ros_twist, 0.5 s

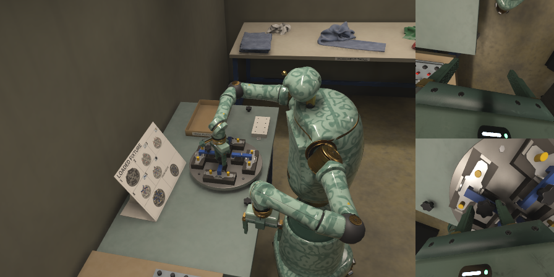R 476 -81 949, 0 0 -100, 51 -86 1, 48. L 341 451 1045, 0 0 -100, -94 34 0, 110. Base. Camera 453 1275 2126, 4 -79 -61, -100 1 -9

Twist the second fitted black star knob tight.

right_twist: {linear: {x: 0.001, y: -0.002, z: 0.001}, angular: {x: 0.00, y: 0.02, z: 2.08}}
right_gripper: {position: 0.048}
left_twist: {linear: {x: 0.000, y: 0.000, z: 0.000}, angular: {x: 0.00, y: 0.00, z: 0.00}}
left_gripper: {position: 0.110}
cmd_vel: {linear: {x: 0.000, y: 0.000}, angular: {z: 0.000}}
